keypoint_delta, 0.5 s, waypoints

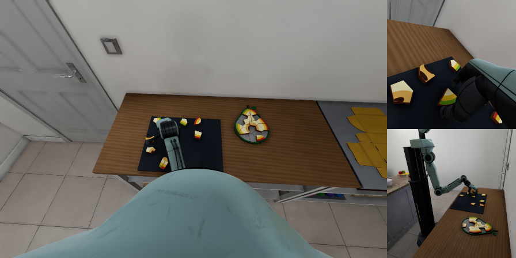R -162 740 442, 0 100 0, -35 0 94, 37, tips 20 17 148, 20 94 150, 8 52 90, -13 48 80. Base. Camera 1632, 0 83 55, 100 0 0

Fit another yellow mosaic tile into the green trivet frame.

R500514501500500500500499500t500500500i500500500m500500500r500500500 B500500500
